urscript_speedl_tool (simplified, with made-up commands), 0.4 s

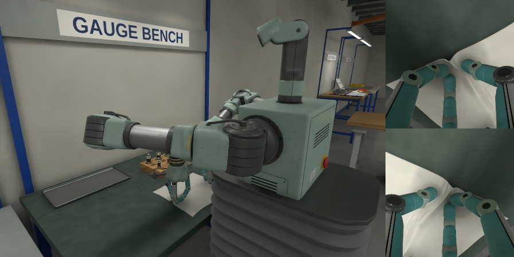R 82 497 937, 0 100 0, 72 0 -69, 16, tips 0 -28 147, 8 5 146, -9 5 146. L -59 497 788, 0 100 1, -73 0 69, 15, tips 0 27 147, 9 -5 146, -8 -5 146. Base. Camera 1372, 0 26 97, 100 0 0

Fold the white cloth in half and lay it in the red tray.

right: speedl(in_tool([0.000, 0.000, 0.000, 0.00, 0.00, 0.00]), a=5)
right: rq_move(230)
right: set_thumb([0.000, 0.000, 0.000])
right: set_index([0.000, 0.000, 0.000])
right: set_middle([0.000, 0.000, 0.000])
left: speedl(in_tool([0.000, 0.000, 0.000, 0.00, 0.00, 0.00]), a=5)
left: rq_move(241)
left: set_thumb([0.000, -0.022, 0.001])
left: set_index([0.000, 0.000, 0.000])
left: set_middle([0.000, 0.000, 0.000])
set_base([0.000, 0.000, 0.000])
